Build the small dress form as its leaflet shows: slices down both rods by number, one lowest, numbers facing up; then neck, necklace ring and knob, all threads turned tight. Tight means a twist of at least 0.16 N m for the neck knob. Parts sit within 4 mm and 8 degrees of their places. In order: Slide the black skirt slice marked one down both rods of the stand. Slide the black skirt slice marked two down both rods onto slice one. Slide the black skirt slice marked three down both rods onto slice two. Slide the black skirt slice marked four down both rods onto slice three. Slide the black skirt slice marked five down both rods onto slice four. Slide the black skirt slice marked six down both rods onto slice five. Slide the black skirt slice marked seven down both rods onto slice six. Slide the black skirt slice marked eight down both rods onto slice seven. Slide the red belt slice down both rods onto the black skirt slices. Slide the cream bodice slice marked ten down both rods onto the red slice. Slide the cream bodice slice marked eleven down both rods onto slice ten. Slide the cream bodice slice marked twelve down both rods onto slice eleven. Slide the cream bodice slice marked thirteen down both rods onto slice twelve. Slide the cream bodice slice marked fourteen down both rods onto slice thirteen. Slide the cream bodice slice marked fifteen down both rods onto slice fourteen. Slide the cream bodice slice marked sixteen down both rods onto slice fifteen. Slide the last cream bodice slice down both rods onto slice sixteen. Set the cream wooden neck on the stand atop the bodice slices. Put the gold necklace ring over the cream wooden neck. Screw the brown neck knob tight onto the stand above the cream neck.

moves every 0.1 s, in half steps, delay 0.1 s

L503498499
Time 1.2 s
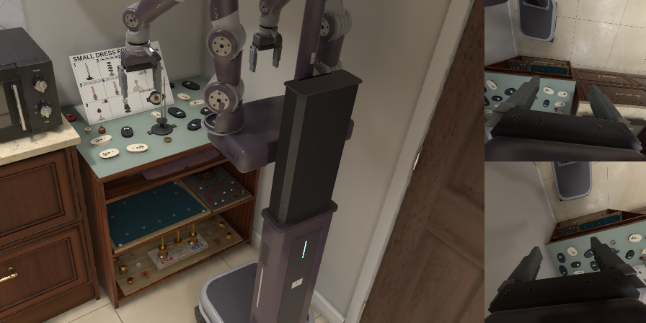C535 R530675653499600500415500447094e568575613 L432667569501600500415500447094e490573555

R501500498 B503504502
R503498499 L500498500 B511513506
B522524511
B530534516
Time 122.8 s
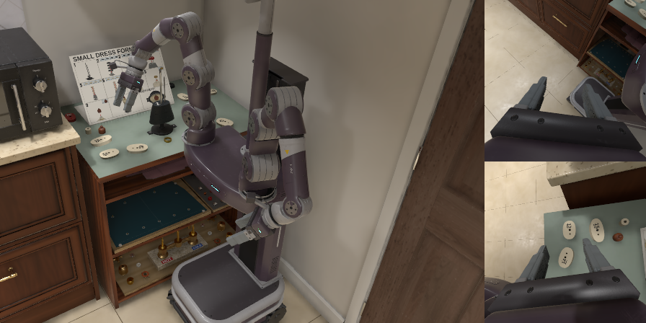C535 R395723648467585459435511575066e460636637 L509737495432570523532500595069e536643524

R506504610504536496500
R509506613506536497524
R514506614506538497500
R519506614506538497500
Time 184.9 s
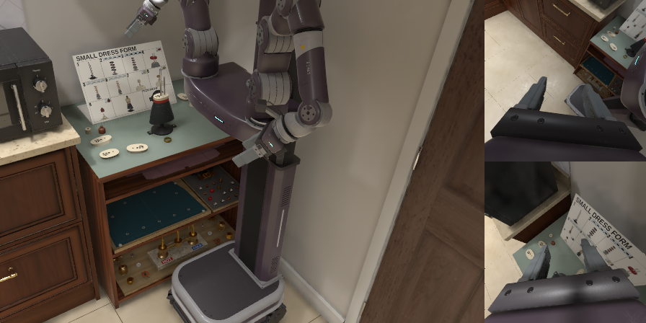C535 R394669707435575493489500599061e454577667 L509666496432570523532500595069e536573524

R501488499e500488500 L501488499e500488500
hold
hold
hold
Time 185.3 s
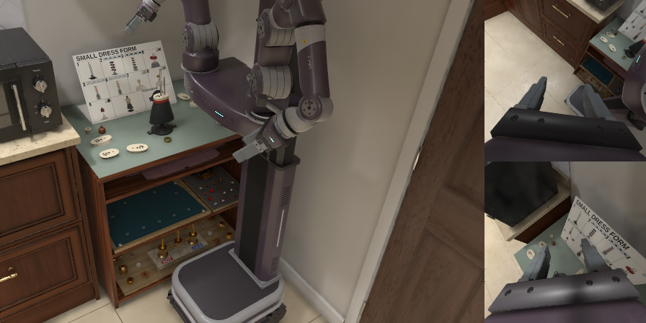C535 R394667707435575493489500599061e453574668 L509664496432570523532500595069e537570523

hold
L499498499 B497500500
B485500500
B471500500
B462500500
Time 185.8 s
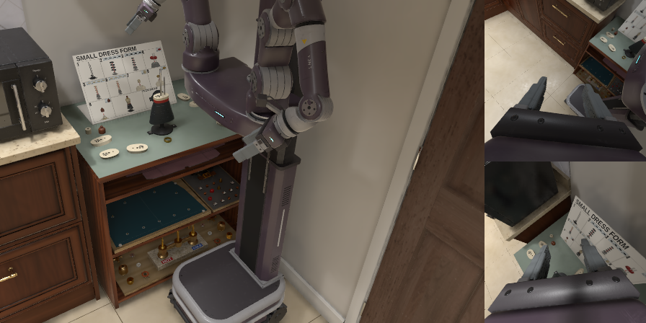C535 R395667707435576493489500599061e455574669 L509664496432570523532500595069e538570525

B463501500
B471501500
hold
hold
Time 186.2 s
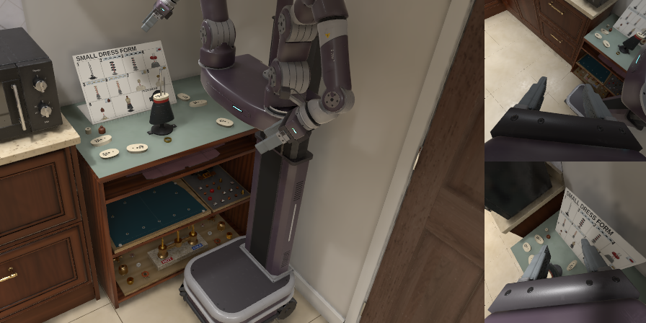C535 R410666718434575493489501599061e467574678 L524663507432569523532501595069e550570534

hold
hold
hold
hold
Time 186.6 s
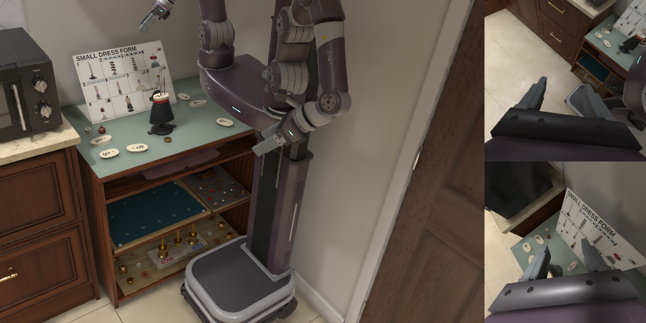C535 R406667715435576493489500599061e467574678 L521664504433570523532500595069e550570534

hold
hold
hold
hold
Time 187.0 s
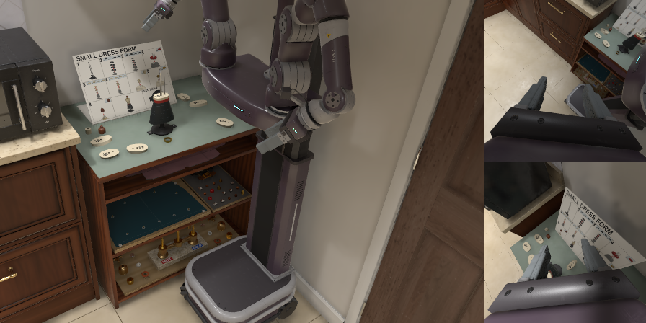C535 R409666717435575493489500599061e468574678 L523663506432570523532500595069e551570534

R504514507500504500500
R516532521499508499500
R525550532497512497500
R527562539498514496500
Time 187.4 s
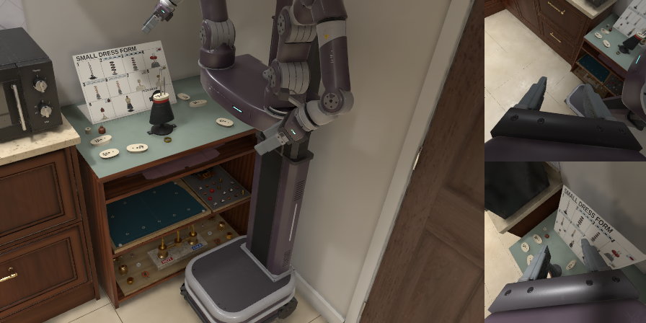C535 R410670719435576494492501600061e468576680 L523664505432570523532500595069e551570534

R531574543498516496500
R534580546498520496500
R537584548500522494500
R538582550500522494507
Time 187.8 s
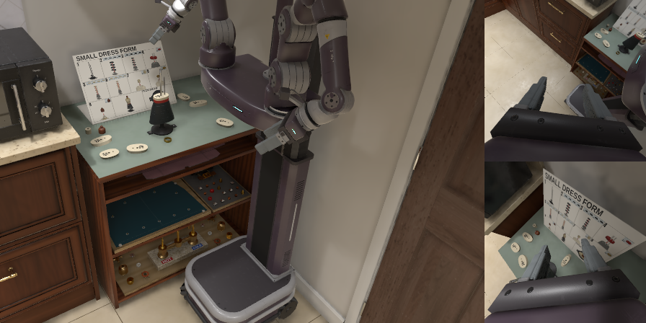C535 R416686728437577500504503600061e467585691 L523664506432570523532500595069e551570534

R540584548500522494500
R541584547501522496500
R540586545501522496500
R541586544501522493500
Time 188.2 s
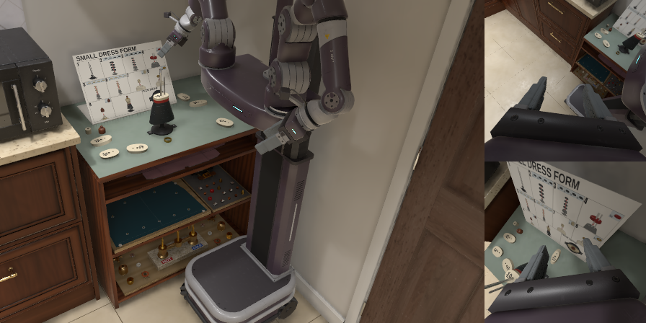C535 R425704739440580509519504598068e469598702 L523664506432570523532500595069e551570534

R541586544501522493500
R542586545503522494500
R542586543503522494500
R542586540503522494500
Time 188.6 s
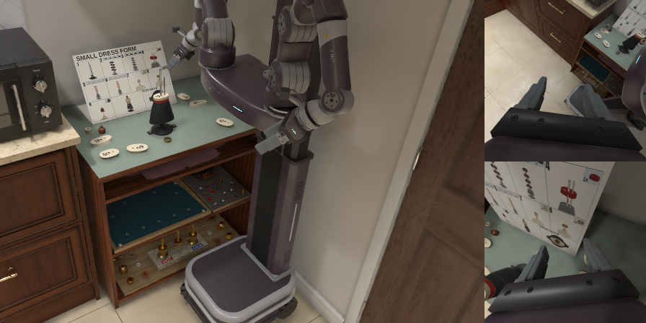C535 R434723749445582517534503594068e472614710 L523664506432570523532500595069e551570534

R539588537503522494500
R538586533503520494500
R526562522503516497500
R516540512503510497500
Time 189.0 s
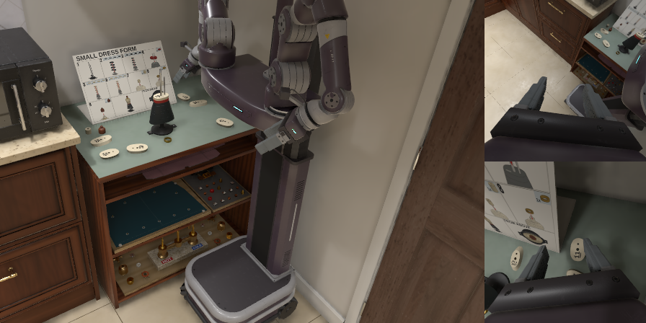C535 R442742757451584525548502588068e475631714 L523664506432570523532500595069e551570534

R510542507503506497500
R507550504
R504534501503504500500
hold
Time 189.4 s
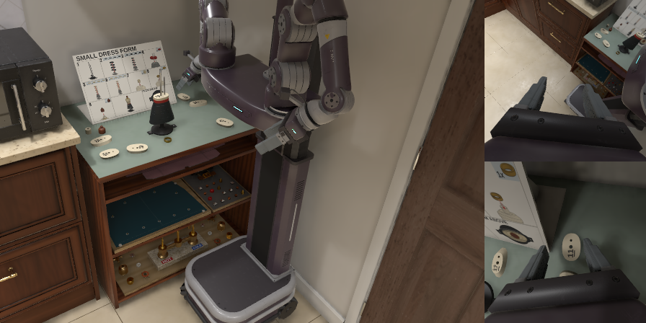C535 R445753759453584528552501586068e476641715 L523664506432570523532500595069e551570534

R500498500
hold
hold
hold
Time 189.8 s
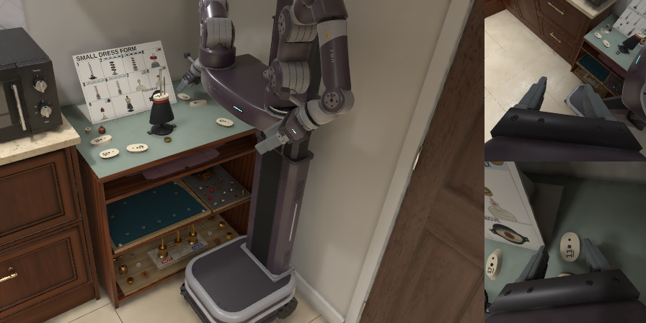C535 R445754759454584529553500585068e476643715 L523664506432570523532500595069e551570534

hold
R496518504500498500500
R493538510
R493548510499498499500
R493546510
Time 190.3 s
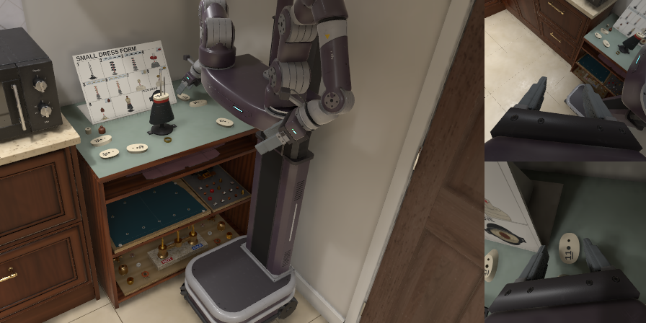C535 R444759760453584528552500585068e476648715 L523664506432570523532500595069e551570534

R497536506
R500524500
R500510500
R499502499
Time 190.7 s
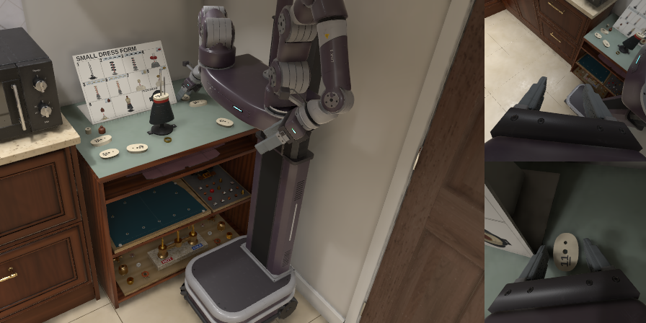C535 R444767762454584528552500586068e476657714 L523664506432570523532500595069e551570534

hold
R499502499500500500460
R499502499500500500460
R500502497500500500460
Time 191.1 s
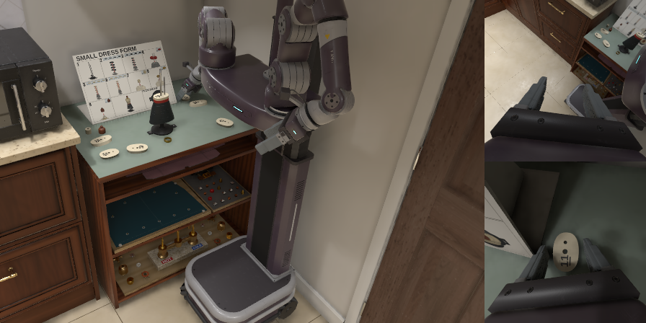C535 R444767762454584528552500585066e476657714 L523664506432570523532500595069e551570534

R498500496500500500490
R498500496499500501490
R498500496499500501490
hold
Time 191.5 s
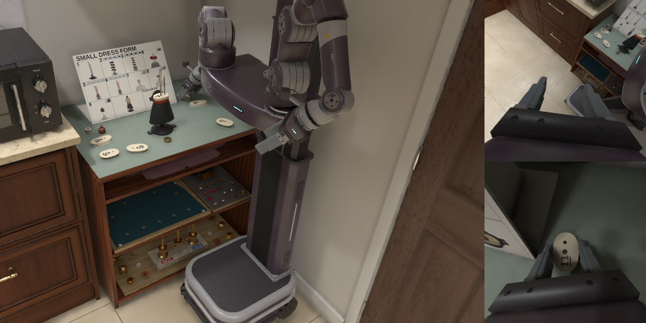C535 R444767762454584529552500585048e476657714 L523664506432570523532500595069e551570534

hold
hold
hold
R498480496
R500458497499500499500
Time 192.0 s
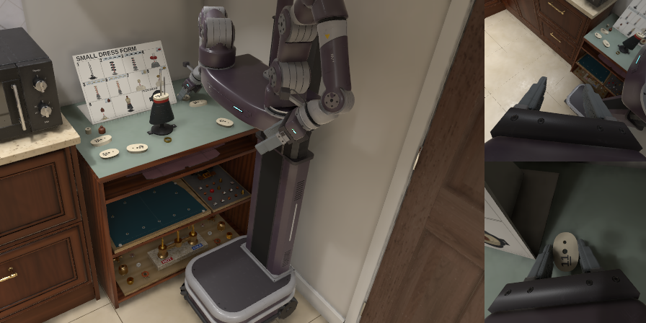C535 R444767762454584528552500585048e476657714 L523664506432570523532500595069e551570534

R507436498496508496500
R510426495490518493500
R504422487486526492500
R494424478484530491500
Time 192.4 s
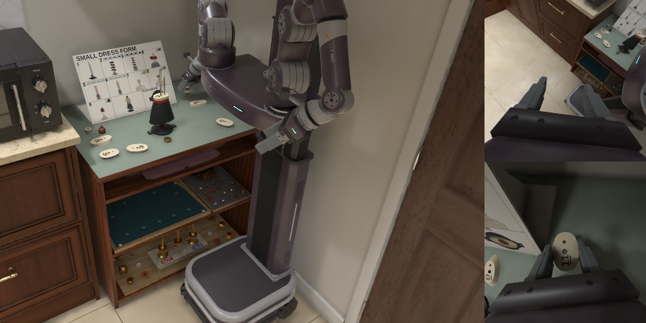C535 R445753762459586529560502580047e475644715 L523664506432570523532500595069e551570534

R484430471486534489500
R475436465486534489500
R472440460487534488500
R470440458488534489500
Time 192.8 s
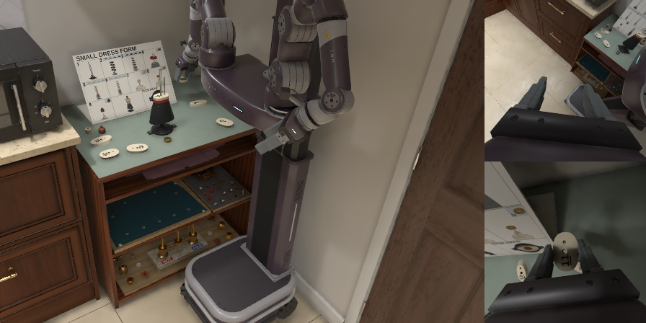C535 R441739756472592528578505563047e468626712 L523664506432570523532500595069e551570534

R469444454491536489500
R469446451493536490500
R470448447495536490500
R470450444497538492500
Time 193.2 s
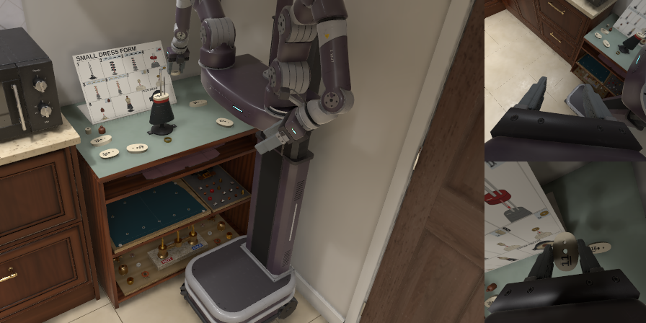C535 R435727747485595529592502540047e457612705 L523664506432570523532500595069e551570534

R471452440500538492500e464460436 Le500498500
R473454439501538493500
R474456437501538493500
R474456437504538493500
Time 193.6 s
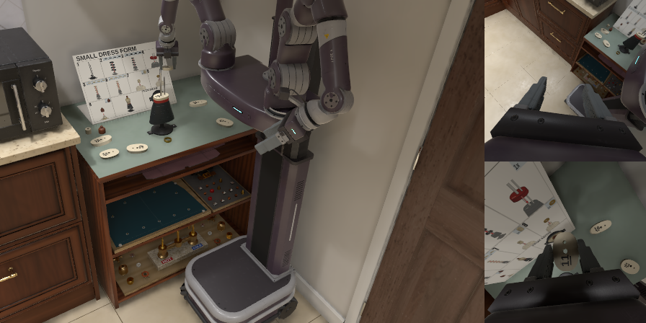C535 R428717735498595531599498512047e450603692 L523664506432570523532500595069e551570534

R475460436507536493500
R477458434508536494500
R481458433508538494500
R484460433510538495500
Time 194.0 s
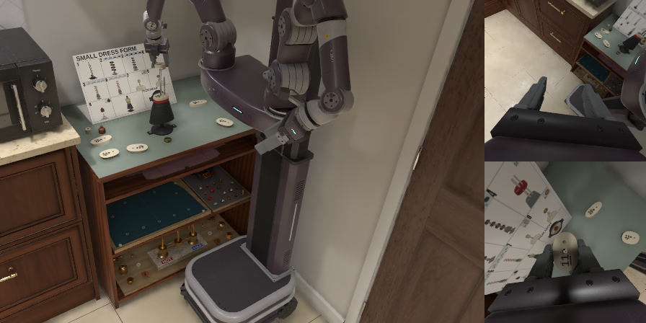C535 R423708722511593535599494485047e444596679 L523664506432570523532500595069e551570534

R484462433510536495500
R485460431511536497500
R486462430511536497500
R489462430511536497500
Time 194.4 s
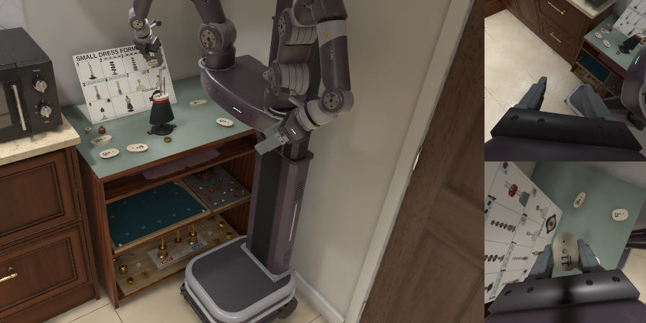C535 R419700707522590538591495459047e440591667 L523664506432570523532500595069e551570534

R491462428511536497500
R492464430513536498500
R496474449510526498500
R498484468506516497500
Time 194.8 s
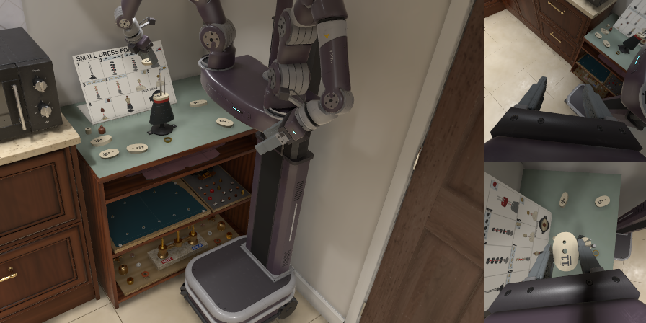C535 R417692692533586539578499437047e437588656 L523664506432570523532500595069e551570534

R500484467506516497500
R500482462507520498500e485488481 Le500498500
R501486473e488488489
Re493498496
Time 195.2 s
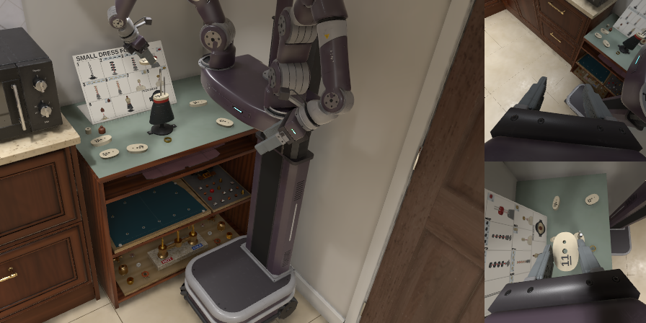C535 R417689685539584539570501428047e436587652 L523664506432570523532500595069e551570534

R501500499500502500500
hold
hold
hold
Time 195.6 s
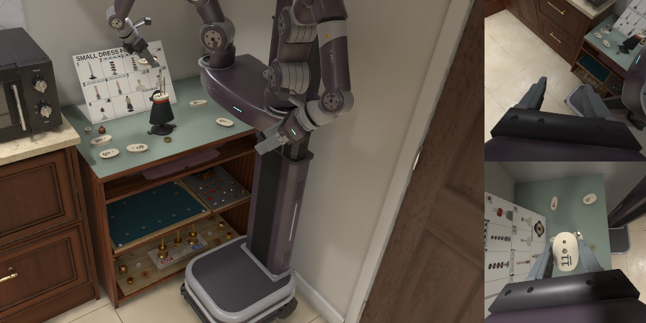C535 R417689684539584538569501427047e435587651 L523664506432570523532500595069e551570534

hold
hold
hold
R503498500
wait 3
R518498501
R537500499499500501500
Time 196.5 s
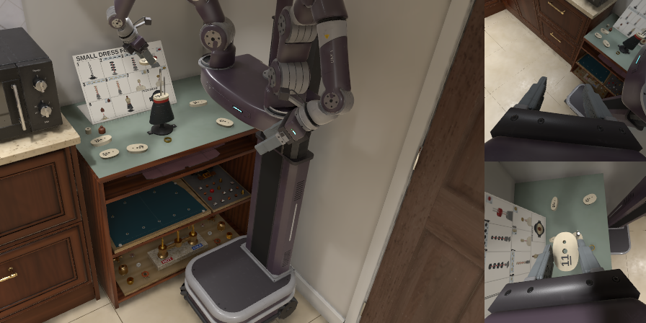C535 R417689684539584538569501427047e435586651 L523664506432570523532500595069e551570534

R551504498499502501500
R558508497499502501500
R540508499499502501500
R520506499
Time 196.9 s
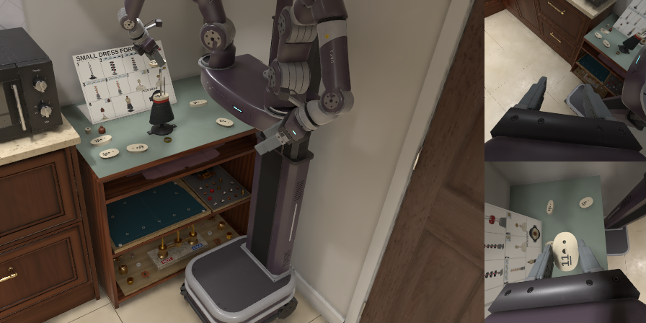C535 R428691684538584537568501427047e440583652 L523664506432570523532500595069e551570534

R508510500500502500500
R507516498
R504512498
hold
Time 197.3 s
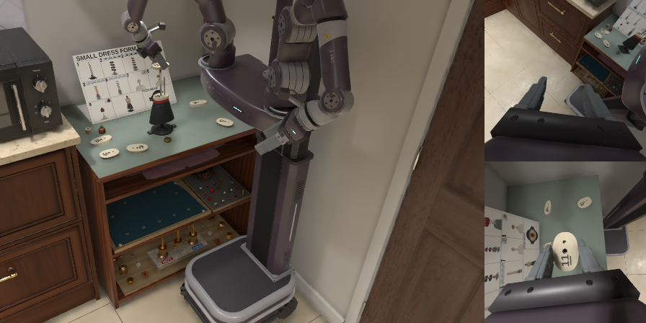C535 R430693684539585537567501426047e440584652 L523664506432570523532500595069e551570534

hold
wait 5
R500498503499500501500
R499500504496500502500
R499502501
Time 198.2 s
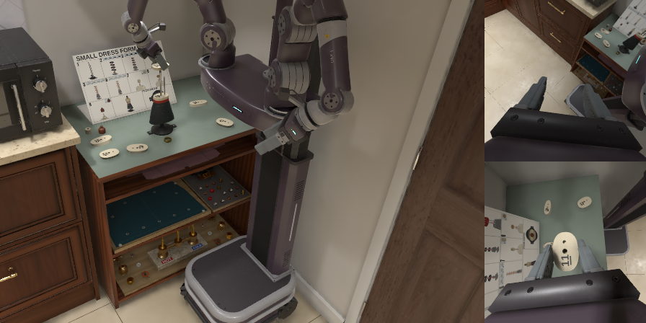C535 R430693684538585537568501426047e440584653 L523664506432570523532500595069e551570534

R500506500
R500512500
R500514500
R500508500
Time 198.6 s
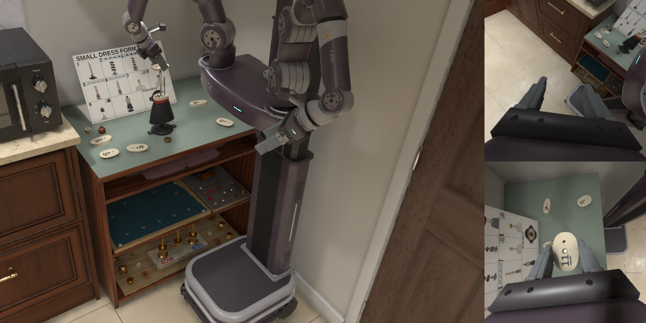C535 R430695684538585535567500426047e439585653 L523664506432570523532500595069e551570534

hold
hold
R501512499
R501524499
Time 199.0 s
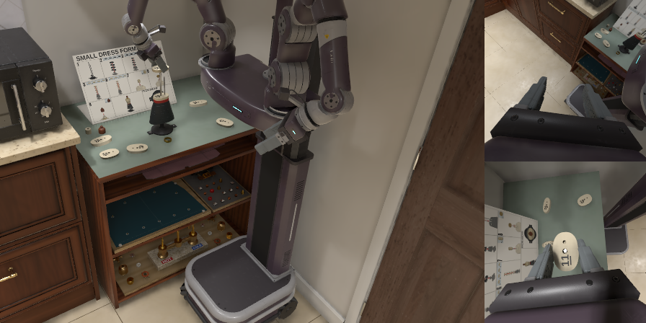C535 R429696684538585535568501426047e438586654 L523664506432570523532500595069e551570534

R501534499
R501540499
R503556500
R501560499
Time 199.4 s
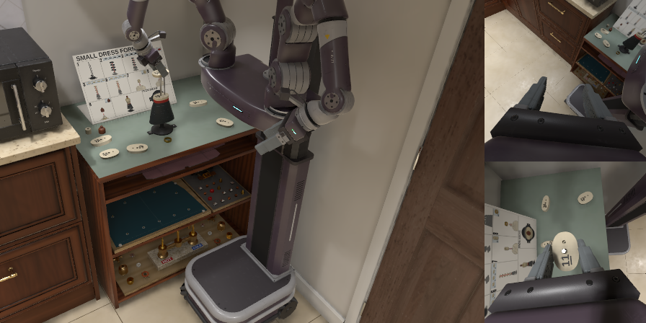C535 R429703684538585536567501426047e434591655 L523664506432570523532500595069e551570533

R501570499
R501576499
R503560497
R503540497
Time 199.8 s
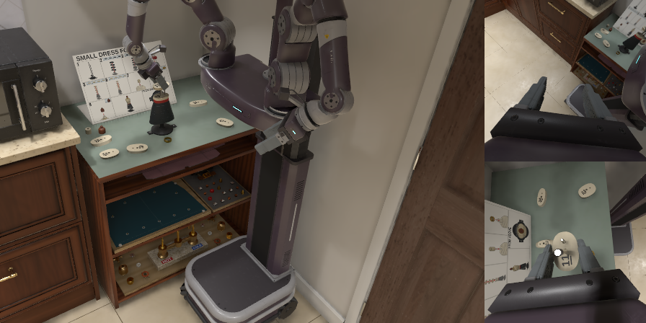C535 R429718684538585536568501426047e427603657 L523664506432570523532500595069e551570534

R503522497
R504512498499500501517
hold
hold
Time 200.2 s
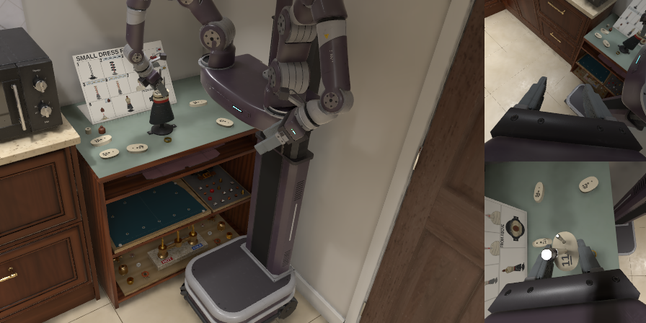C535 R429724684538585536568501426049e425608658 L522664506432570523532500595069e551570534

hold
hold
hold
R491480492
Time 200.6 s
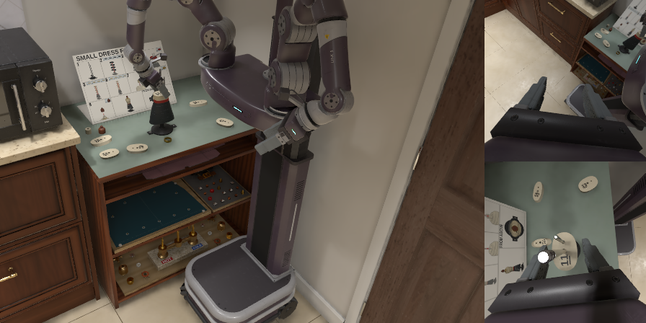C535 R430724684538586535568501426064e425609658 L523664506432570523532500595069e551570534

R482462484500502500500
R479458478501508501500
R479464472500518503500
R482480467497528503500
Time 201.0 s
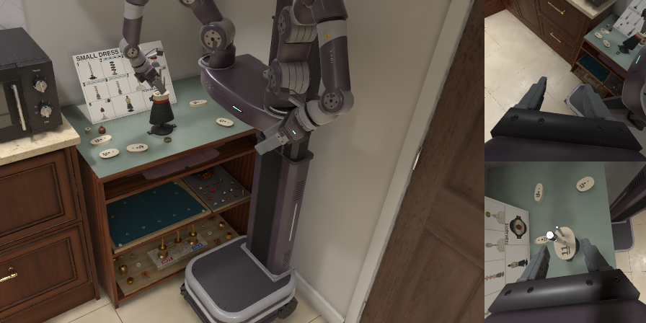C535 R426717680538586534565502424064e426604655 L523664506432570523532500595069e551570534

R485494467497536503500
R489504468496538504500
R492506468496540504500
R492508468496540504500
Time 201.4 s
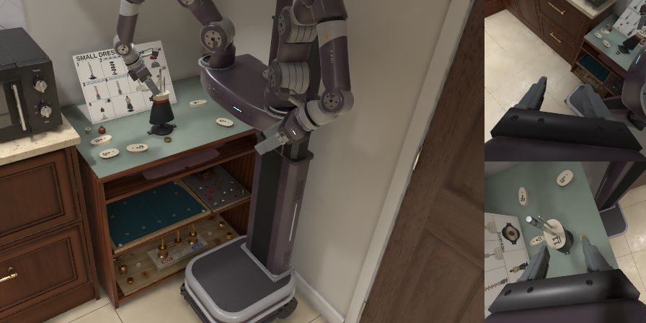C535 R423716673543588522543501410064e425602653 L522664506432570523532500595069e551570534

R493508469496540504500
R493510469494540503500
R492512471494540503500
R492512471494540503500
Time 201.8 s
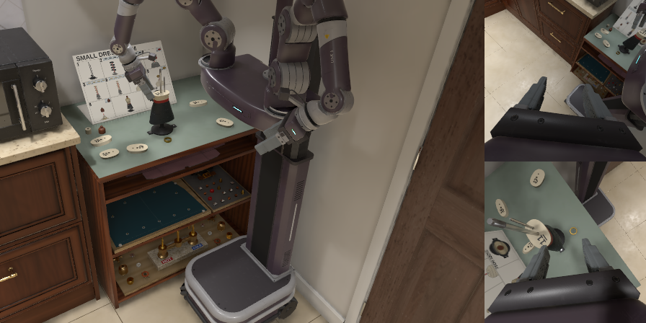C535 R421718666545589506515499401064e424604655 L523664506432570523532500595069e551570534

R492514471494540503500
R491514472494540503500
R491514472494540503500
R491514472494540503500
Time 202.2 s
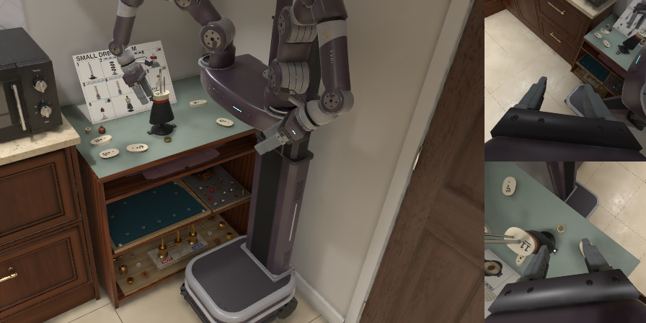C535 R418721660543590490486496401064e423607657 L523664506432570523532500595069e551570534

R489516473494540503500
R489516473494542503500
R489514473494540503500
R486514474494540503500
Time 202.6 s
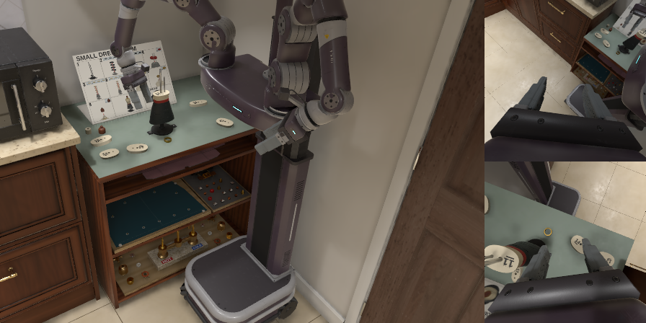C535 R416724654536590475458492410064e422610659 L523664506432570523532500595069e551570534

R485516475496540502507
R487516476496540502500
R485514475494540500500
R484514476494540500500
